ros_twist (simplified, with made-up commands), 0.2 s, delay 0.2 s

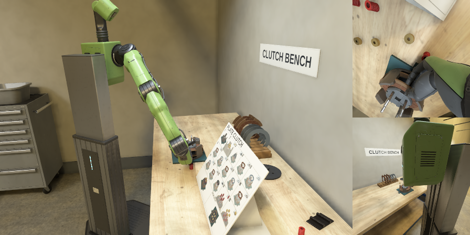R 1 -553 66, 91 42 -9, -3 -14 -99, 7, tips 15 36 125, 24 58 125, 7 57 126, -10 43 56. Base. Camera -1039 -1125 646, 81 49 -32, 51 -86 -5

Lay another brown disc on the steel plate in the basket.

twist: {linear: {x: -0.031, y: -0.017, z: 0.006}, angular: {x: -0.03, y: -0.01, z: -0.07}}
gripper: {position: 0.013}
thumb: {thumb_x: 0.000, thumb_y: 0.000, thumb_z: 0.000}
index: {index_x: 0.003, index_y: -0.014, index_z: 0.000}
middle: {middle_x: -0.005, middle_y: 0.000, middle_z: -0.004}
ring: {ring_x: 0.000, ring_y: 0.004, ring_z: 0.018}
cmd_vel: {linear: {x: 0.000, y: 0.000}, angular: {z: 0.00}}
